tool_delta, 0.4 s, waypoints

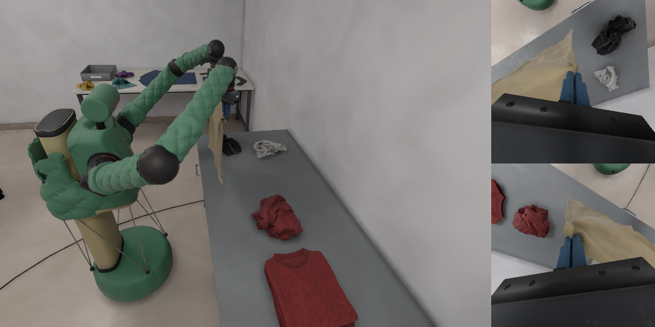R -61 482 1032, 0 100 1, -79 -1 61, 2. L -136 481 1373, 0 100 0, 46 0 89, 2. Base. Camera 1814, 3 58 81, 100 -5 0

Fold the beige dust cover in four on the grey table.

R498499501500500500501 L499502502500500500499 B500500500
